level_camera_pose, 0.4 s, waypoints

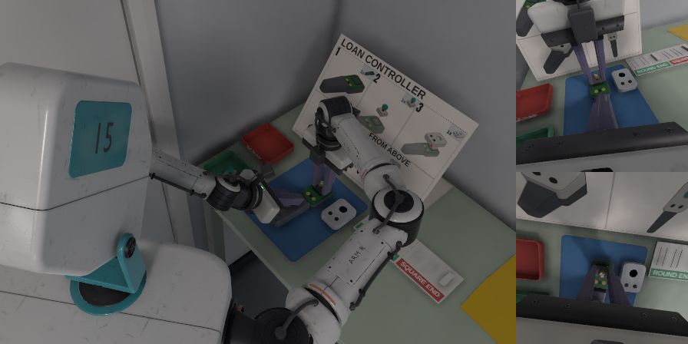R 175 1013 773, 0 100 0, 62 0 -78, 25. L 109 1005 724, 67 63 40, 51 1 -86, 0. Base. Camera 1051, 1 78 63, 100 -1 0
R544753443500600500562500422025 L527751431567563540551501414000 B500500500

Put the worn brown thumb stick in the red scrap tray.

R540748447500600500563500422000 L527753431566564539551500414000
